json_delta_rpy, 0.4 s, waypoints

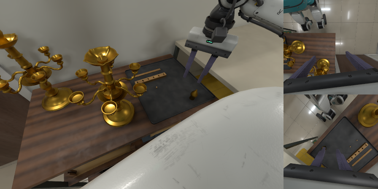R 312 -394 165, 0 1 -100, 90 44 0, 46. L 450 260 324, 0 0 -100, 0 100 0, 128. Base. Head -32 52. Camera 134 -40 476, 53 -33 -78, -53 -85 0

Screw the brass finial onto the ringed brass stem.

{"right": {"position": {"x": -18.6, "y": -51.2, "z": -64.3}, "rotation": {"roll": -0.7, "pitch": 0.2, "yaw": 4.7}}, "left": {"position": {"x": 0.2, "y": 0.3, "z": -0.3}, "rotation": {"roll": 0.1, "pitch": 0.0, "yaw": 0.0}}, "head": {"pan": 0.1, "tilt": 0.0}}
